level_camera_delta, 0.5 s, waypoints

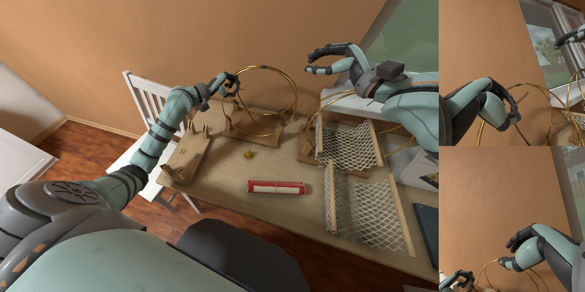R 211 203 373, -80 35 49, 38 -34 86, 19, tips 13 23 105, 18 55 106, 4 55 105. L 50 330 460, 84 53 12, -33 67 -67, 0, tips 15 -33 91, 16 -43 92, 5 -38 53. Base. Head 24 49. Camera 1353, -4 82 56, 100 5 0

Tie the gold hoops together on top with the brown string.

R519491496495513525501t500500500i500500500m500501500 L505427492511496501501t501492496i502507496m500500501 B500500499
